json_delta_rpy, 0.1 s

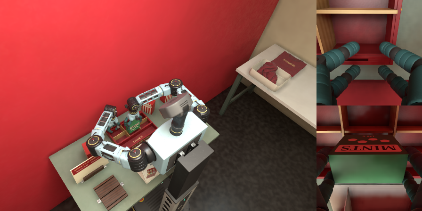R 431 -4 150, 0 0 -100, 1 -100 0, 89, tips 19 -53 131, 19 52 132, -19 51 131, -19 -54 133. L 517 119 85, 0 0 -100, 1 100 0, 24, tips 19 20 131, 19 -20 131, -19 -20 131, -19 21 131. Base. Camera -325 562 1548, 43 -45 -78, -64 -76 9

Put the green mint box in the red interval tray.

{"right": {"position": {"x": 0.2, "y": -0.7, "z": -5.0}, "grip": 0.66}}
